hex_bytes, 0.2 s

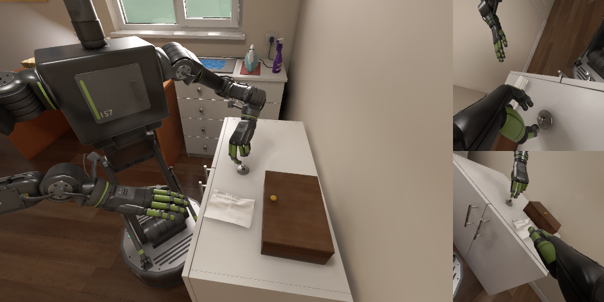R -216 496 315, 11 99 2, 97 -11 21, 29, tips 55 104 74, 26 143 97, 5 153 102, -18 145 98, -40 123 86. L 54 509 567, 18 97 -16, 64 0 76, 36, tips 15 -21 125, 24 -72 125, 6 -73 125, -10 -40 66, -21 -39 60. Camera 581, -1 65 76, 100 1 0

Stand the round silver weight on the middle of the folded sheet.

800800800800800800B258008008008008008008008008008008008008008008007F98158D18008008009E5800800800800800800800800800800800800800800800
